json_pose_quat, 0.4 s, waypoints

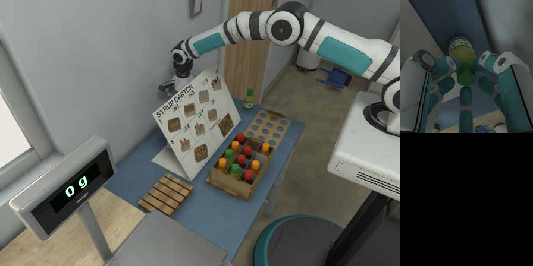R 793 -19 110, 11 -10 -99, 21 -97 12, 33, tips 0 -24 146, 23 -8 147, 14 20 147, -15 19 146, -23 -7 147. Base. Camera 201 803 870, 38 -62 -69, -85 -53 1
{"arm": {"position": [0.793, -0.019, 0.110], "rotation": [0.057, 0.992, 0.106, 0.048], "gripper": 0.033, "thumb": [0.000, -0.024, 0.146], "index": [0.023, -0.008, 0.147], "middle": [0.014, 0.020, 0.147], "ring": [-0.015, 0.019, 0.146], "little": [-0.023, -0.007, 0.147]}, "base": [0.000, 0.000, 0.000]}

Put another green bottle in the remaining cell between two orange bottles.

{"arm": {"position": [0.793, -0.019, 0.103], "gripper": 0.031, "thumb": [0.000, -0.023, 0.146], "index": [0.021, -0.007, 0.147], "middle": [0.013, 0.018, 0.147], "ring": [-0.014, 0.019, 0.146], "little": [-0.021, -0.006, 0.147]}}
